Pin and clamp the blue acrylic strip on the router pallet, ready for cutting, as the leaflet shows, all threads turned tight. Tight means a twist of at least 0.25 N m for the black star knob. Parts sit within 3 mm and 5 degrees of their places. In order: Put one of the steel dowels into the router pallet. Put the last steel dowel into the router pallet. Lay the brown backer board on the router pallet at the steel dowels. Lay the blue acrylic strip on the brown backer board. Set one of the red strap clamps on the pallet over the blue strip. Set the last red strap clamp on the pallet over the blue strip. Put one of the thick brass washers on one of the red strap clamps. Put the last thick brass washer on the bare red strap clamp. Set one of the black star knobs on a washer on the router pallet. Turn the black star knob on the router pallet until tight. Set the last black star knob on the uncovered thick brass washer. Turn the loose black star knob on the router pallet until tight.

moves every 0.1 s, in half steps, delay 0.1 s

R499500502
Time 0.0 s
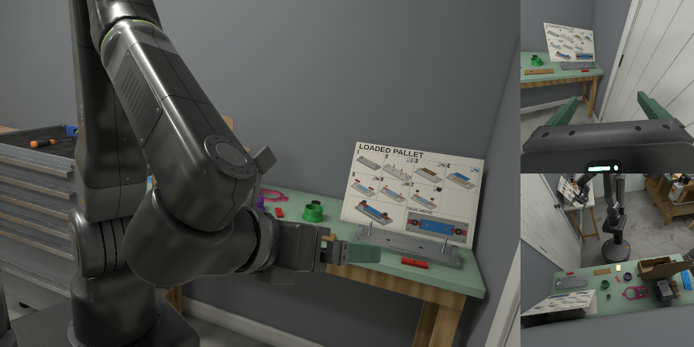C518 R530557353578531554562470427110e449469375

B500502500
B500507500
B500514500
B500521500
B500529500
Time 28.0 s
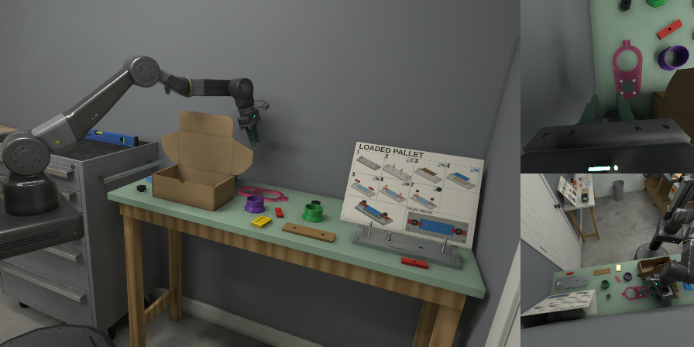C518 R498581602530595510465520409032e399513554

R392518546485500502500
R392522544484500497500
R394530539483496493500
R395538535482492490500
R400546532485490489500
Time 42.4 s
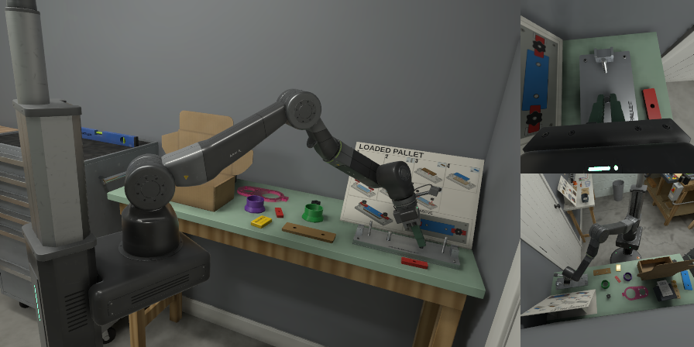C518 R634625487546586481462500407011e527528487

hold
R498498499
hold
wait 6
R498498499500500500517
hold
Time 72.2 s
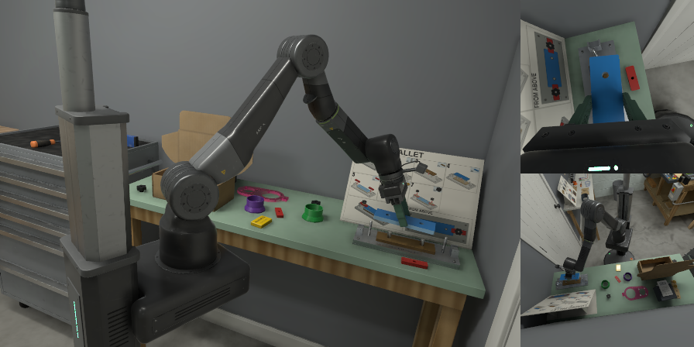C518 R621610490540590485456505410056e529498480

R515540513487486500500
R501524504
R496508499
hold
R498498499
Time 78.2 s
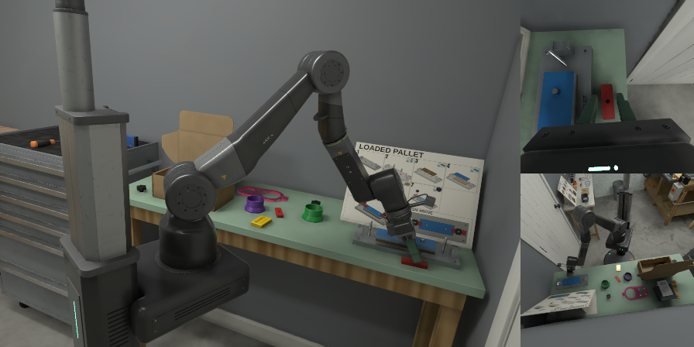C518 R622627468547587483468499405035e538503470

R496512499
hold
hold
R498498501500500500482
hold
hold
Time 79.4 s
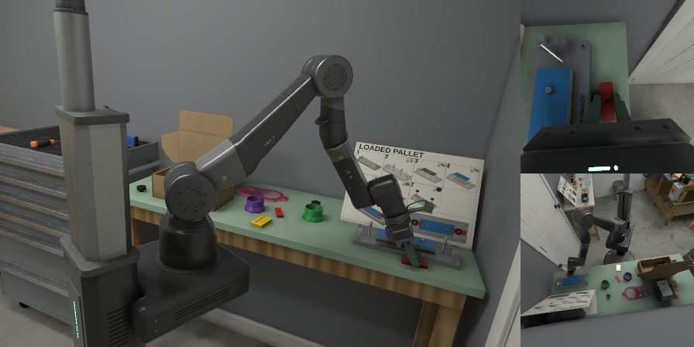C518 R622630468547587484468500405023e541506470

R509430497496504499500
R534414506495508496500
R561420519495512496500
R582436538499510498500
R587452550
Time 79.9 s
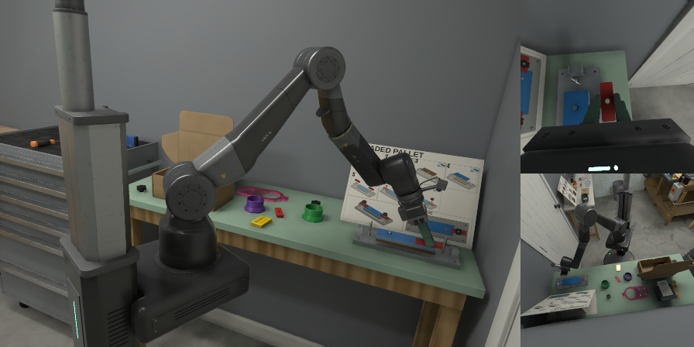C518 R632612471547585479462498408023e536501472

R578474551502500501500
R564494545505498504500
R536508526
R510512509
R498508501
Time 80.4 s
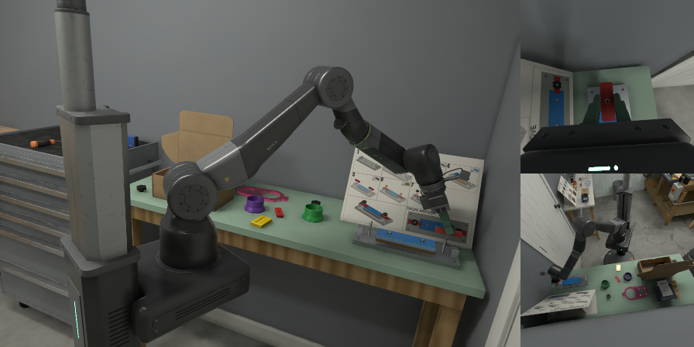C518 R648610481546587481462500408023e544512478

hold
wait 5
R496498499
R496500499500496500500
R496504499
R496508499
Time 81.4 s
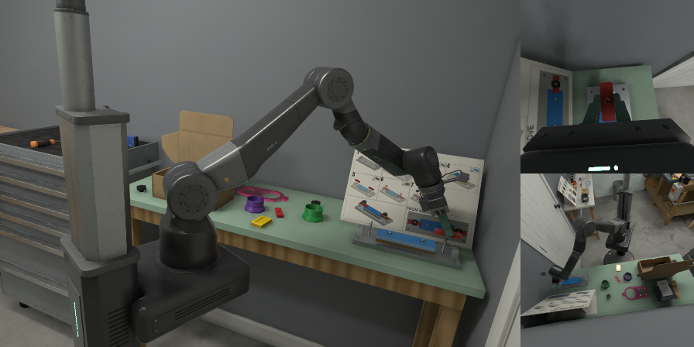C518 R648611481546587482463500407023e544513478

R498508501
R498508501
R498508501
R496508499
R496508499
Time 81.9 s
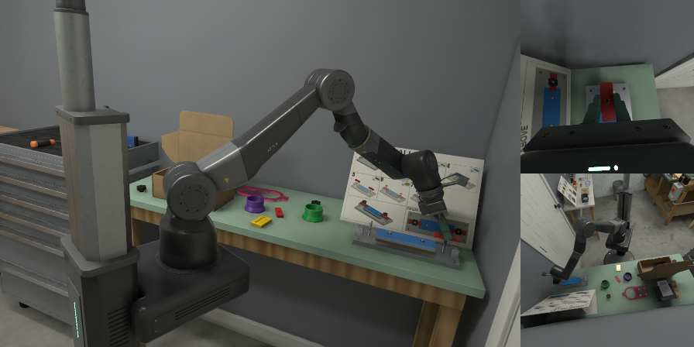C518 R648614481546587482463500407023e545514478

R498508499
R498510499
R498508499
R496508499
R496510499
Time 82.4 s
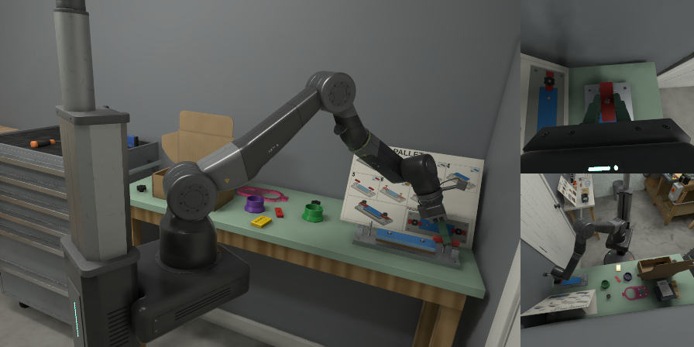C518 R648617481546587482463500407023e546515478

R498510499
R498508499
R496508499
R496508499
R498506499
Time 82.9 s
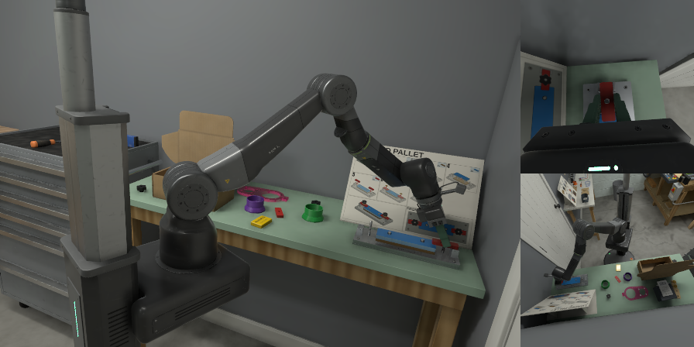C518 R648620481546587482463500407023e547517478

R498502499
hold
hold
R496502499500500500517
hold
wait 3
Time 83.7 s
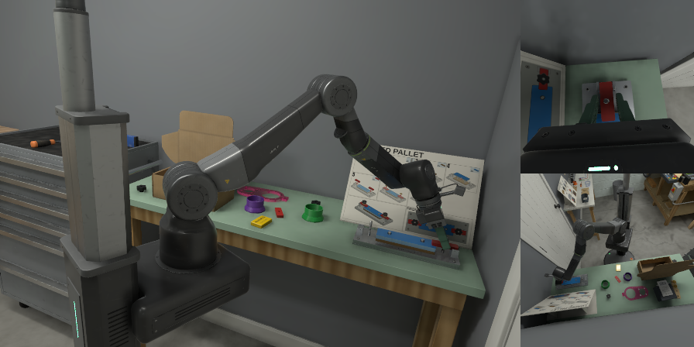C518 R648621481546587482463500407040e547517478

R498496501
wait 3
R498466499
R495438503502504499500
R478436512520526496500
R458456521542550494500
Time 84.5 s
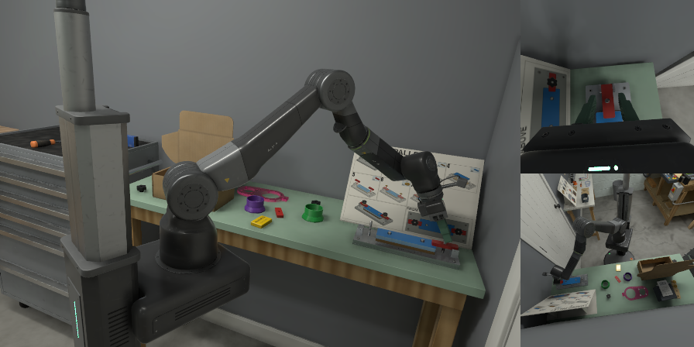C518 R646612482546587484456506410040e543511477

R443466530552564495500
R434472538554568500500
R426478542555570504500
R422484543555572506500
R418486544553572510500
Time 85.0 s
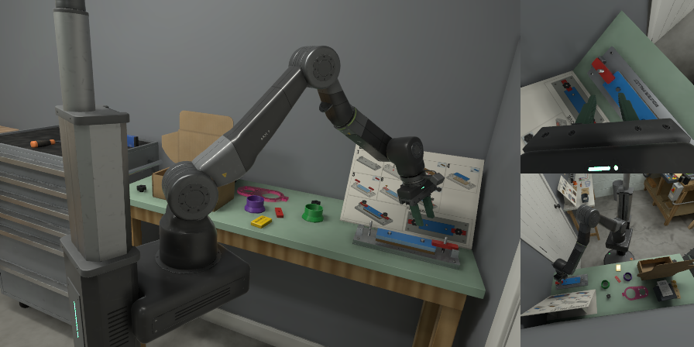C518 R629605492542591501415539466040e531498476

R417488546552572514500
R414490547552572516500
R410494548549572519503
R408496547547574525500
R406498548546574529500
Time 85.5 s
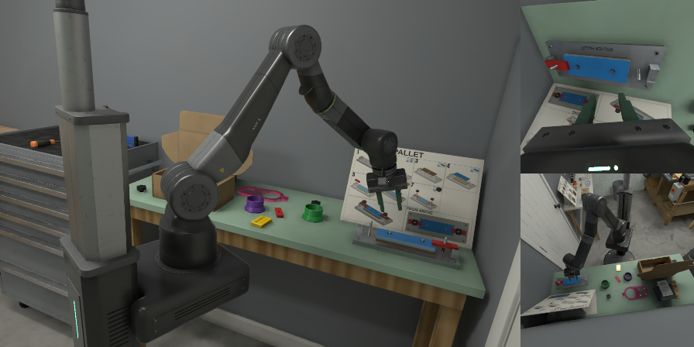C518 R608603503535592517411527537040e520490476

R404502548543572530500
R400504547540572533500
R397504548537574536500
R397506548536574540500
R397506548533572544500
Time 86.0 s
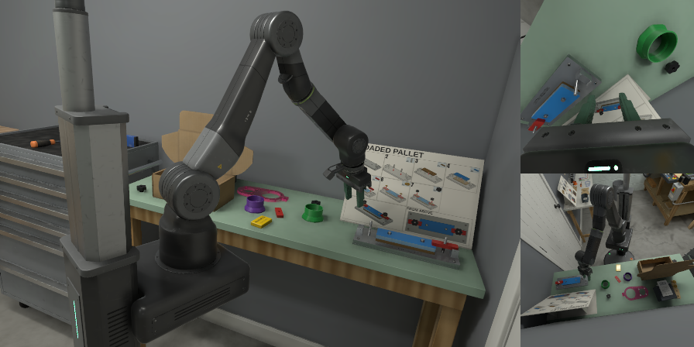C518 R580605518523592533463477590043e506483477

R395508547530572545500
R394510547525572547500
R395512547523572549500
R398514546520572550500
R400518545518572551500
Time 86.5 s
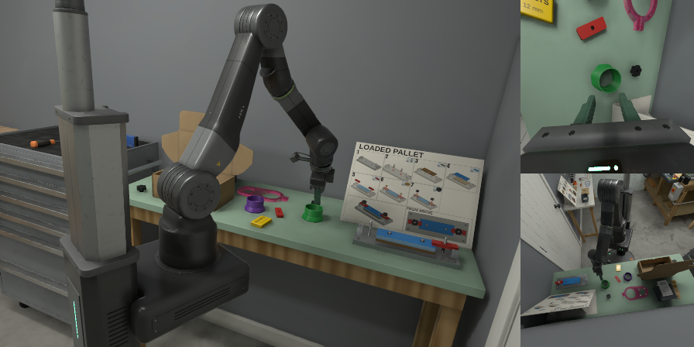C518 R555607529511590542533457584043e499480478

R405522544515572553500
R411526544511570554500
R423528539507570552500
R435530534506570550500
R453528525504560543500
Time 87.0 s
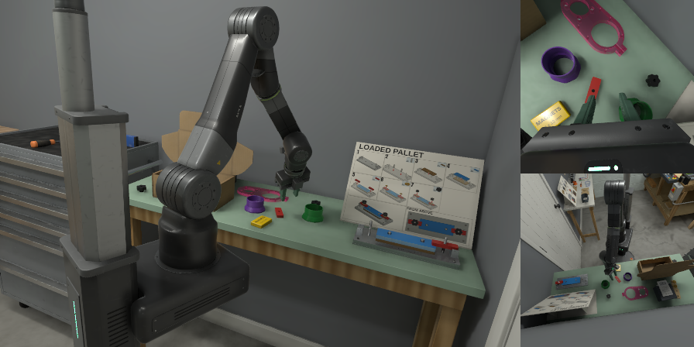C518 R532614541499588548592481535043e495481485

R468524515501546532500
R483520507501526517500
R493516502500508506500
R499510498
hold
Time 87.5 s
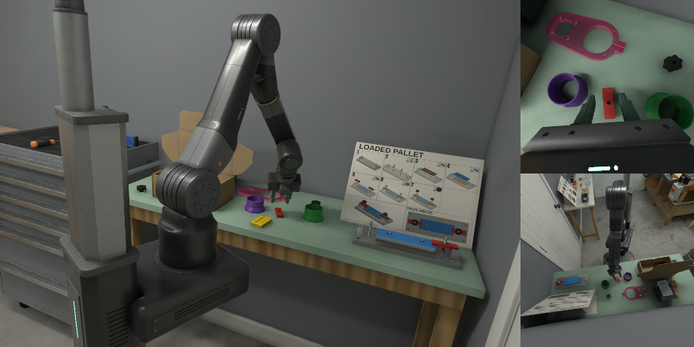C518 R526620544496587550600500507043e496484490

hold
hold
hold
R501500498
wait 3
R499524496500498500500
R499548496
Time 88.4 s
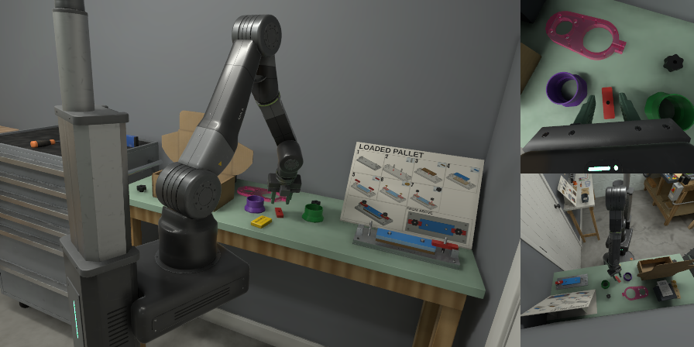C518 R526620544496587550600500508043e497484491

R501548496
R501528498
R499512498
hold
hold
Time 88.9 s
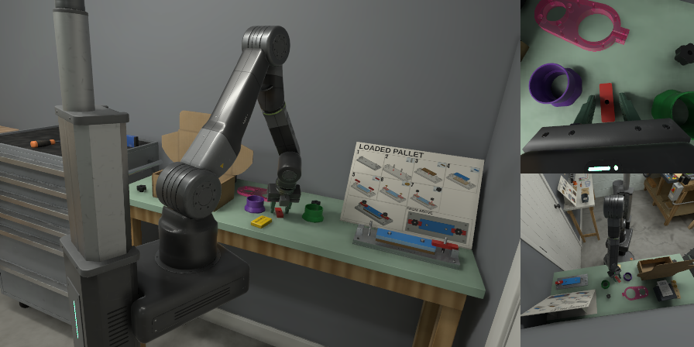C518 R526630544496587550600500509043e503490496

R499498498500500500474
hold
hold
hold
R500498500
hold
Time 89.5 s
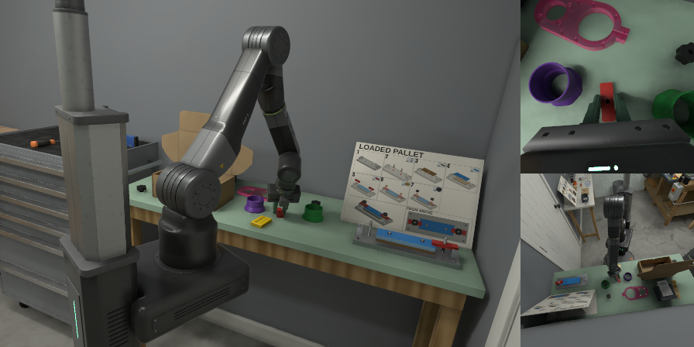C518 R526630544496587550600500509024e503490496

hold
hold
R499470496502492494490
R503444490500480487500
R509438478498456474500
R518450468496434459500
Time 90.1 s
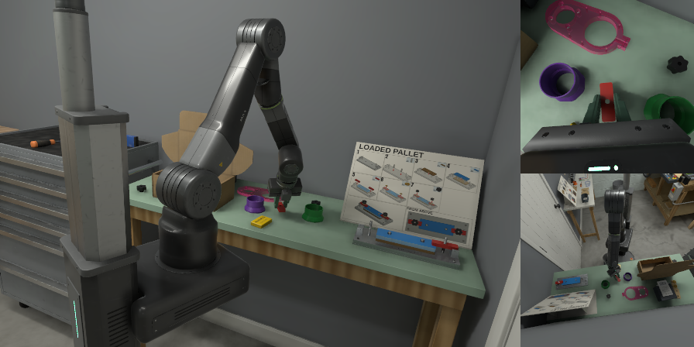C518 R527622542496587549598494520023e499486492

R529458461496424453500
R534462456492422451500
R541466456489422453500
R544470459488422452500
R549474463485422454500
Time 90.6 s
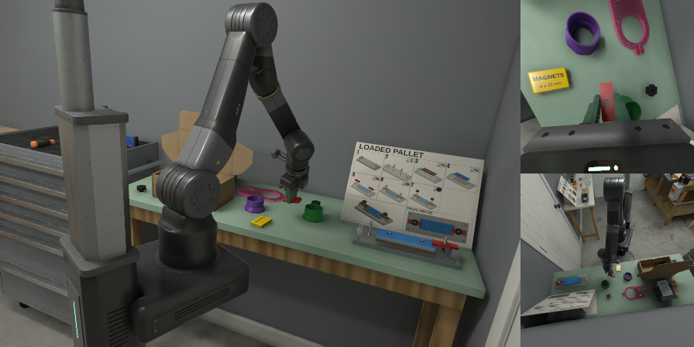C518 R537611531503591541543462582023e493478480

R551478463483422455500
R555480465478420456500
R556482467476420457500
R559486470475420459500
R562490469472420462500
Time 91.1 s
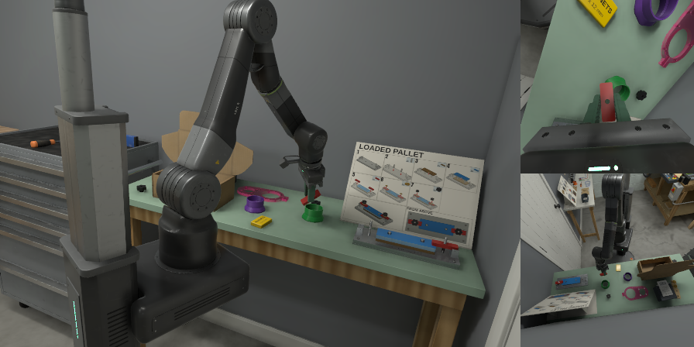C518 R551606522513595530469475592023e493477477

R561492471469420465500
R563494471466422467500
R563496471463422470500
R563496473463420472500
R563496473460420475500
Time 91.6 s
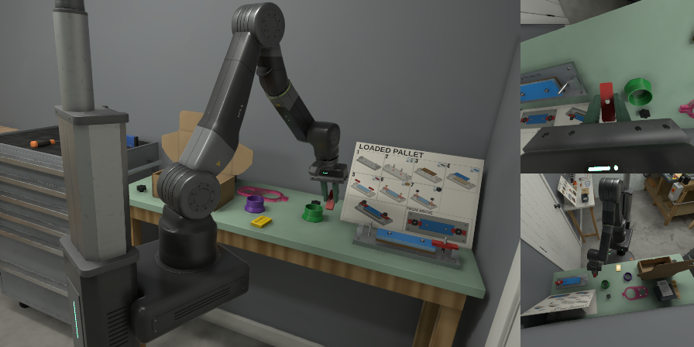C518 R568605515525596514412516546023e497479478

R561498471456422478500
R561498473453422481500
R561500473452422485500
R560502475451422489500
R558506476449424490500
